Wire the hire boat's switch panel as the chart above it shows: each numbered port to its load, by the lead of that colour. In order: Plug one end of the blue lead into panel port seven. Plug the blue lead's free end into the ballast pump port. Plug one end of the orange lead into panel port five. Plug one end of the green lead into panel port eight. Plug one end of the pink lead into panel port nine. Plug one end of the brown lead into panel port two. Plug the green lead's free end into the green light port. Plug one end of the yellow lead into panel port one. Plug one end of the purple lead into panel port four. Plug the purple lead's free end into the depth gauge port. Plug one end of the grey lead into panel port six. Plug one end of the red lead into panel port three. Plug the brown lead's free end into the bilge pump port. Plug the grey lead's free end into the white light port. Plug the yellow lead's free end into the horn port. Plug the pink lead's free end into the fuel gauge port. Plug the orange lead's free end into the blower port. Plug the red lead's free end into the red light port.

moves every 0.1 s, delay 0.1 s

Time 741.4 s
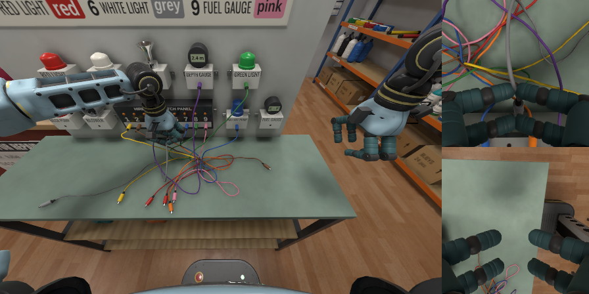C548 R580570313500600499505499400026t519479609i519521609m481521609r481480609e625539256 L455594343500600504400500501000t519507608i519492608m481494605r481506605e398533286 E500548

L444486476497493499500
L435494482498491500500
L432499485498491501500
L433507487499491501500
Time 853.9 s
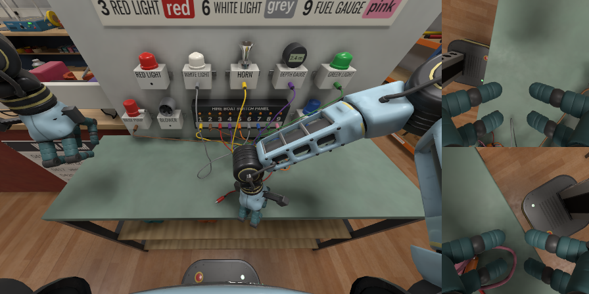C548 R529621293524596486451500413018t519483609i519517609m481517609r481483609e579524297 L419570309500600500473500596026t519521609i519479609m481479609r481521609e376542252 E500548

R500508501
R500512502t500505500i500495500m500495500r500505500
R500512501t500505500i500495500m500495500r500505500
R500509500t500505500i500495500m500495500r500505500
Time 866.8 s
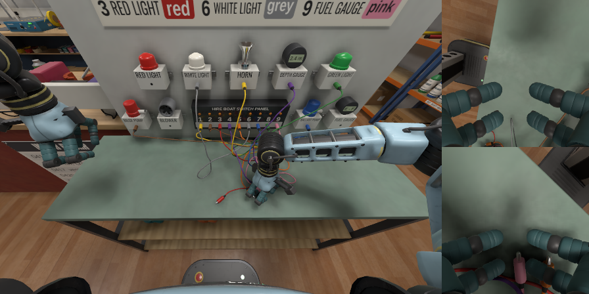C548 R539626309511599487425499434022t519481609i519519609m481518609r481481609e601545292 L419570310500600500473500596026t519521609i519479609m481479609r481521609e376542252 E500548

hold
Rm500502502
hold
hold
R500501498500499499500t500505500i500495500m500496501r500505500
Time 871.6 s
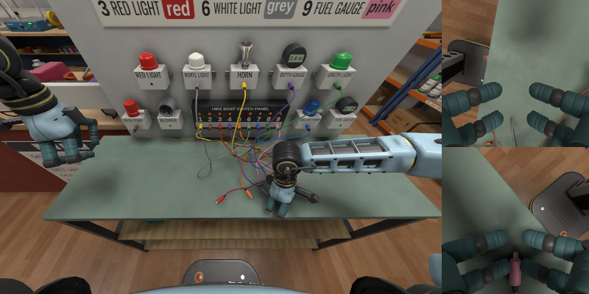C548 R553625299520596483436500423017t519483609i519516609m481514608r481486608e609545285 L419570310500600500473500596026t519521609i519479609m481479609r481521609e376542252 E500548

Rm500506501r500494501
hold
Rr500498502
hold
R501499499
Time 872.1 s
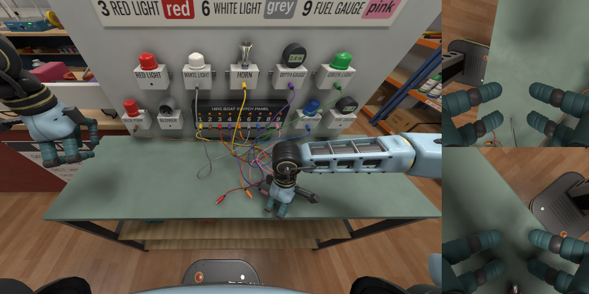C548 R553625299520596483436500423025t519479609i519521609m481521609r481479608e609545285 L419570310500600500473500596026t519521609i519479609m481479609r481521609e376542252 E500548

R501496499502500502500
R501493498504500504500
R502487498507497508500
R503482498509493511500
R504483501508479511500e520496472
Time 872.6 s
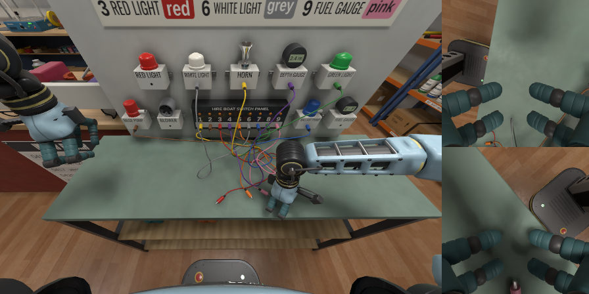C548 R553623299517598487437500422025t519479609i519521609m481521609r481479609e612544282 L419570309500600500473500596026t519521609i519479609m481479609r481521609e376542252 E500548

R504487503505462509500e515497478
R503492507502447507500e508498486
R501495509501438505500e505499491
R499497509500435504500e503500495
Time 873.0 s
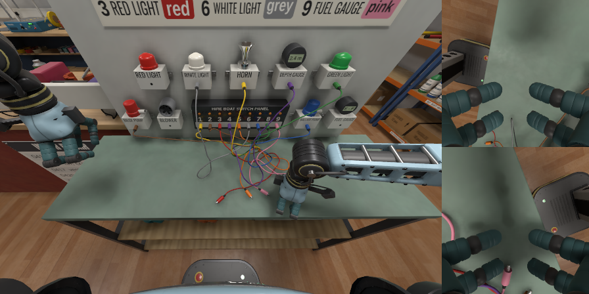C548 R554619300508600497461501408025t519479609i519521609m481521609r481479609e618543274 L419570310500600500473500596026t519521609i519479609m481479609r481521609e376542253 E500548

R498497509500433504500e500499498
R496497508499433503500
R494498508498432503500
R491499508498432502500
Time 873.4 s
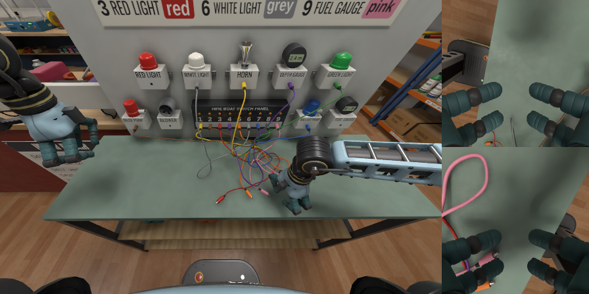C548 R553617303503600501536500407025t519479609i519521609m481521609r481479609e619543272 L419570310500600500473500596026t519521609i519479609m481479609r481521609e376542253 E500548

R489500508499433501500
R488501506500433501500e490496513
R488502505500433501500e490495513
R488502502500433500500e490496513
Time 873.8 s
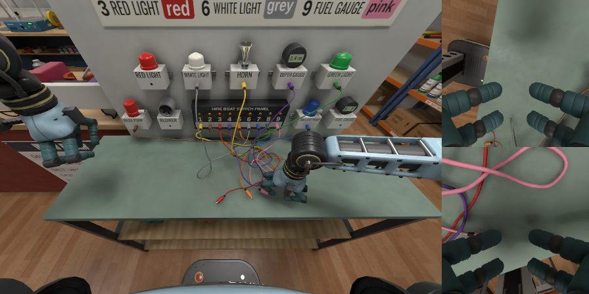C548 R549617307501600500595499470025t519479609i519521609m481521609r481479609e616542276 L419570310500600500473500596026t519521609i519479609m481479609r481521609e376542252 E500548

R487502501500433500500e490497513
R488505500500438500500e491499512
R490510499500446501500e490501511
R492513499500461501500e493504509
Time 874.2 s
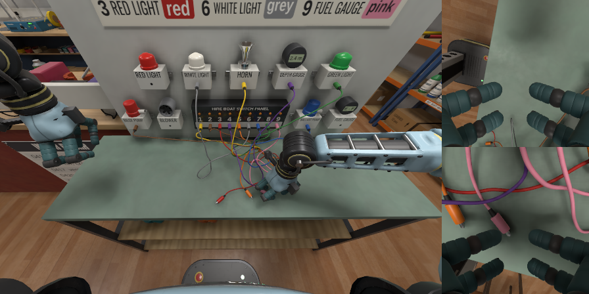C548 R546618307501600500593499537025t519479609i519521609m481521609r481479609e613541280 L419570310500600500473500596026t519521609i519479609m481479609r481521609e376542253 E500548

R495514499500475501500
R497511499500487500500
hold
hold
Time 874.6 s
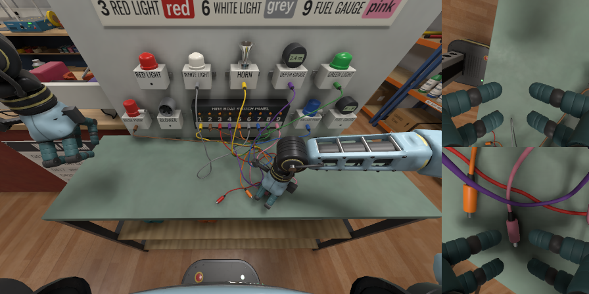C548 R543623307500600500566500575025t519479609i519521609m481521609r481479609e611542283 L419570310500600500473500596026t519521609i519479609m481479609r481521609e376542252 E500548

hold
R501493499
R501485500
R501468500
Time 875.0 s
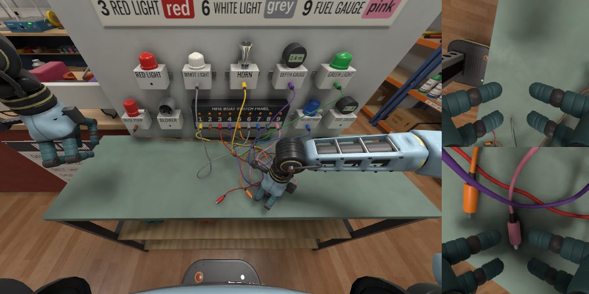C548 R543623307501600500565500576025t519479609i519521609m481521609r481479609e610543283 L419570310500600500473500596026t519521609i519479609m481479609r481521609e376542252 E500548

R501453499
R500437499
R500428498e503474487
R501423499e501472487
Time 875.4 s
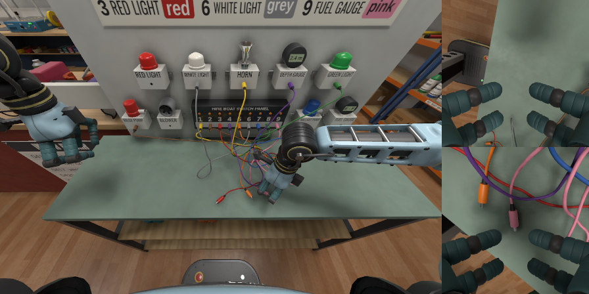C548 R543609307500600500565500576025t519479609i519521609m481521609r481479609e612538280 L419570310500600500473500596026t519521609i519479609m481479609r481521609e376542252 E500548

R500422499e499472489
R495424502499498500500e492473496
R490430506499495500500e486474503
R486445508499493500500e483478508
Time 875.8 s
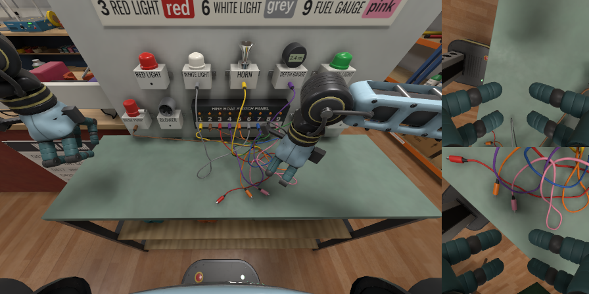C548 R542583308500600501565499576025t519479609i519521609m481521609r481479609e612529276 L419570310500600500473500596026t519521609i519479609m481479609r481521609e376542253 E500548

R486462509500492500500e483483510
R490479506500494500500
hold
hold
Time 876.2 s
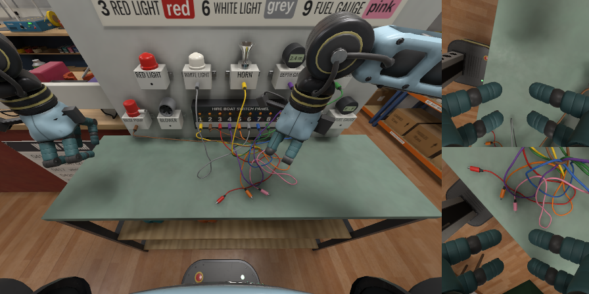C548 R538568311500600500558500581025t519479609i519521609m481521609r481479609e607523278 L419570310500600500473500596026t519521609i519479609m481479609r481521609e376542252 E500548

hold
hold
R500500499
R499501498501500501500t500505500i500495500m500495500r500505500
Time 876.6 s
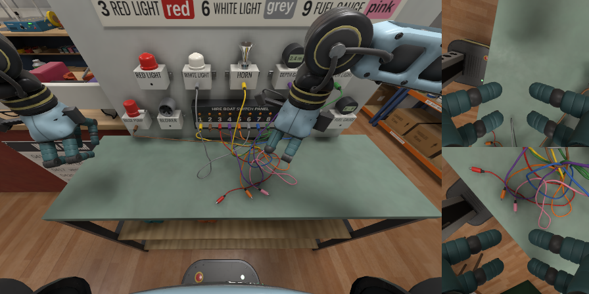C548 R538567311500600500558500582025t519479609i519521609m481521609r481479609e607522279 L419570310500600500473500596026t519521609i519479609m481479609r481521609e376542252 E500548

R498504496502500503500
R497509492505500507500t500505500i500495500
R495516488508500512500t500501500i500499500m500499500r500501500
R494525486509500514500t500503498i500496498m500496498r500504498
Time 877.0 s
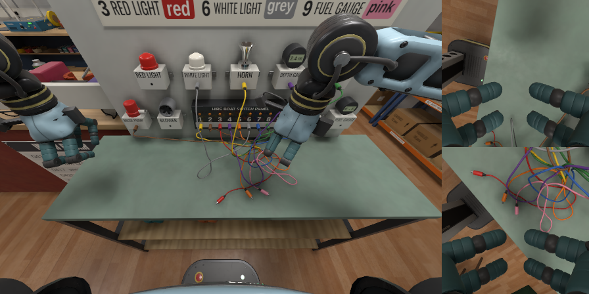C548 R537569310495600504558500582016t519484609i519516609m481516609r481484609e608523278 L419570310500600500473500596026t519521609i519479609m481479609r481521609e376542252 E500548

R494535487509500513500t500502500i500498500m500498500r500502500
R495547490506500510500t500503498i500496498m500497498r500503498
R497560493t500504498i500494497m500494497r500506497e511524496
R499570496t500500501i500500501m500500501r500500501e505523503
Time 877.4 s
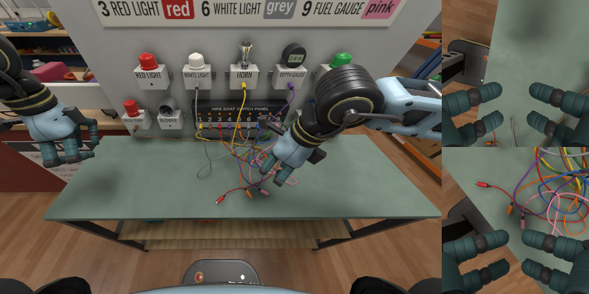C548 R534582306482597513558500582010t519487608i519513608m481514608r481486608e615531273 L419570310500600500473500596026t519521609i519479609m481479609r481521609e376542253 E500548

R500575498501500501500
R500574498
R501570498i500502501
R501559498
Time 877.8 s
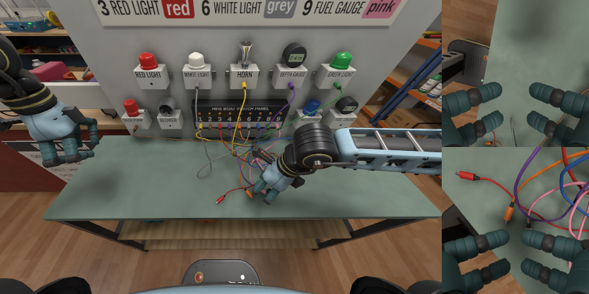C548 R534607306480597513558500582011t519487609i519513609m481514609r481487609e616539275 L419570310500600500473500596026t519521609i519479609m481479609r481521609e376542253 E500548

R501542498
R501525498
R501512499
hold
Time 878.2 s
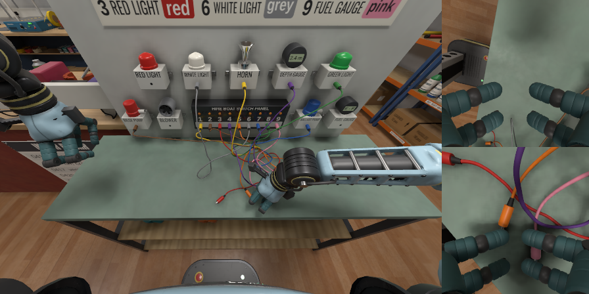C548 R534621306480597514557500582011t519486609i519514609m481514609r481486609e615545278 L419570310500600500473500596026t519521609i519479609m481479609r481521609e376542252 E500548

hold
hold
R501499502t500494500i500506500m500506500r500494500e497496502
R501499504t500493500i500507500r500493500
R501499509m500506500
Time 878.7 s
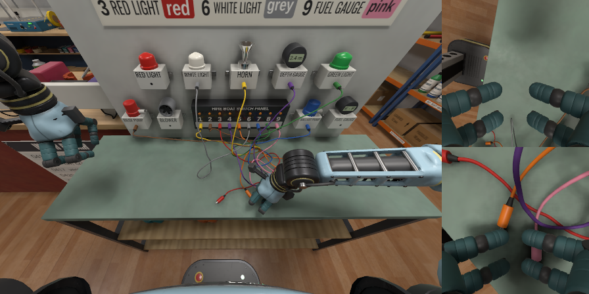C548 R534622306480597514558500582012t519486609i519514609m481514609r481486609e615546278 L419570310500600500473500596026t519521609i519479609m481479609r481521609e376542253 E500548

R501500513i500503500m500503500
R500500516
R500500516
R500499512
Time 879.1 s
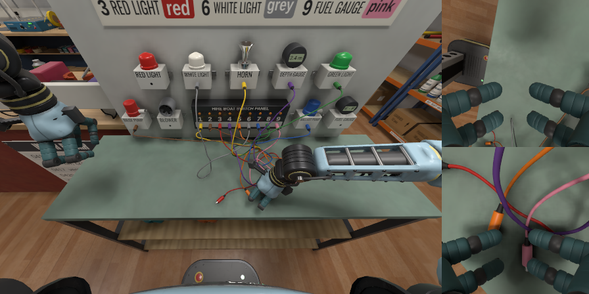C548 R534622310480597514558500582025t519480609i519521609m481520609r481479609e614545280 L419570310500600500473500596026t519521609i519479609m481479609r481521609e376542253 E500548

R501499508
hold
hold
hold
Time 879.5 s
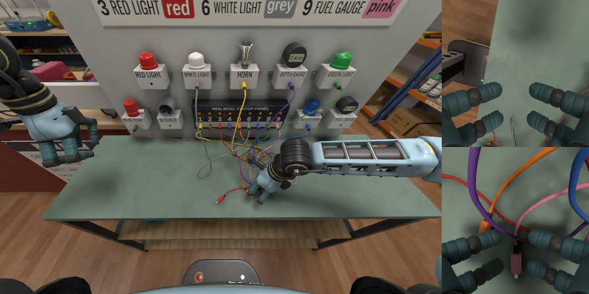C548 R534621313480597514558500582025t519480609i519521609m481521609r481479609e613545280 L419570310500600500473500596026t519521609i519479609m481479609r481521609e376542252 E500548

R500504500
R500509500
R500513500
R501513499
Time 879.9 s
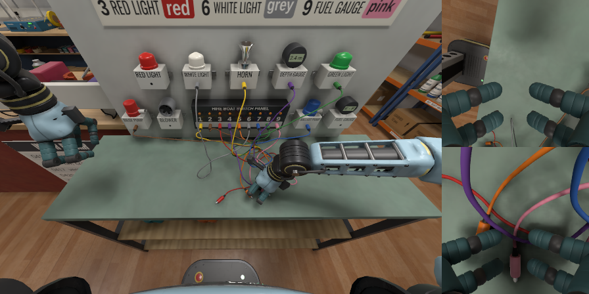C548 R534623314480597514558500582025t519480609i519521609m481521609r481479609e613545281 L419570310500600500473500596026t519521609i519479609m481479609r481521609e376542253 E500548

R501509499
hold
R501504499500499500500r500500501
hold
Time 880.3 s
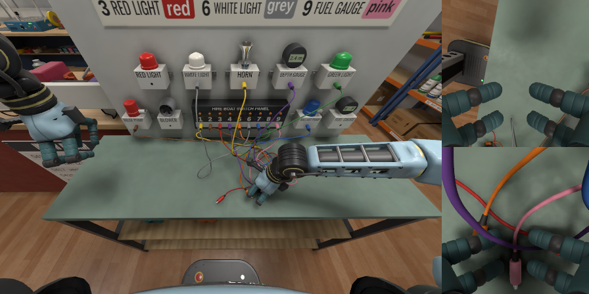C548 R534625314480597514557500582025t519480609i519521609m481520608r481480608e613546282 L419570310500600500473500596026t519521609i519479609m481479609r481521609e376542253 E500548

Rm500501502r500499502
hold
Rt500505500i500495500m500491502r500509502
R501503499501501501500
Rt500505500i500495500m500496502r500504502
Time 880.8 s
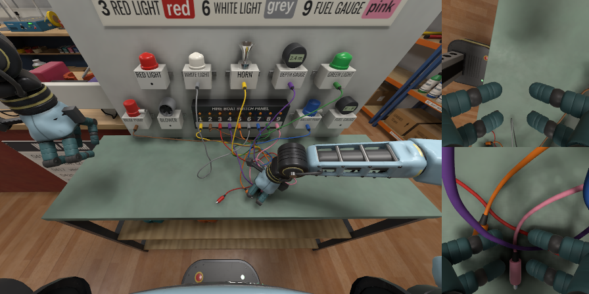C548 R534625314481597514557500582021t519482609i519519609m481517608r481483608e612546282 L419570310500600500473500596026t519521609i519479609m481479609r481521609e376542253 E500548

Rt500505500i500495500m500497502r500503502
Rt500505500i500495500m500502501r500498501
Rt500502498i500497498m500497499r500503499
Rt500504496i500493495m500492496r500508496
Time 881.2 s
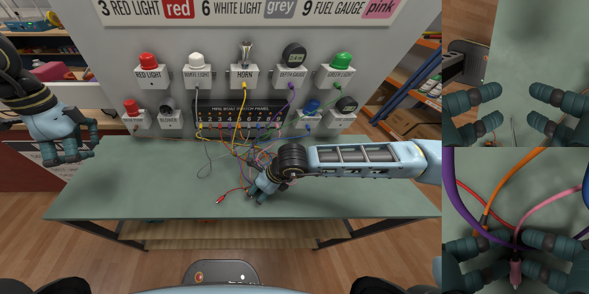C548 R534625314481597514557499582011t519487609i519514609m481513608r481487608e612546282 L419570310500600500473500596026t519521609i519479609m481479609r481521609e376542253 E500548

Rt500506495i500490492m500488494r500512494
Rt500505497i500492495m500489495r500510495
R502501498m500490495
R505500496500501500500t500496504i500505505m500500502r500500502
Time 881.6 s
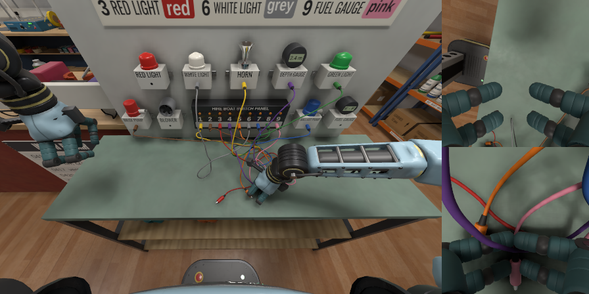C548 R534626314480597514557499582000t519493605i519506604m481511607r481489607e612546282 L419570310500600500473500596026t519521609i519479609m481479609r481521609e376542253 E500548

R510499492499502500500m500500502r500500502
R514500489499503499500t500497503m500500502r500500502
R517501486498503498500
R517503487495503494500i500501501m500498501r500502501
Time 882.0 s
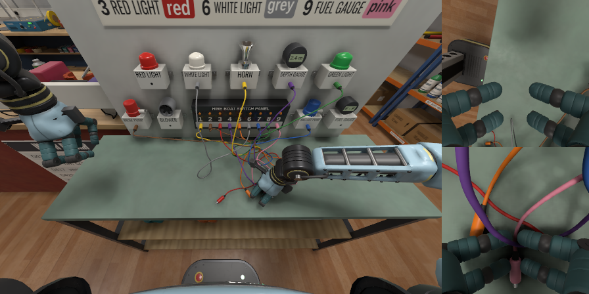C548 R537625312482597514559500581005t519489609i519510608m481512609r481488609e615547279 L419570310500600500473500596026t519521609i519479609m481479609r481521609e376542253 E500548

R515505488492502490500
R512506491490502487500
R509506493490502487500e482494520
R506505495492501490500m500498500r500502500e485494517
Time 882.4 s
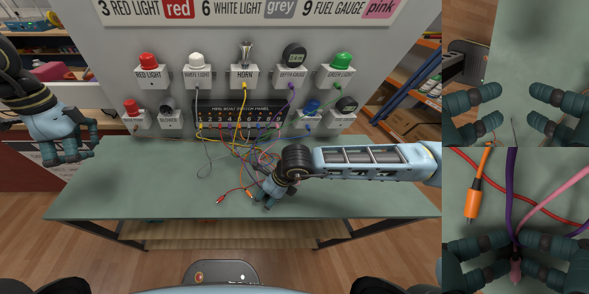C548 R542626308493600506561500579006t519489609i519511609m481512610r481488609e614546280 L419570310500600500473500596026t519521609i519479609m481479609r481521609e376542253 E500548

Rm500497500r500503500
Ri500501501
hold
hold
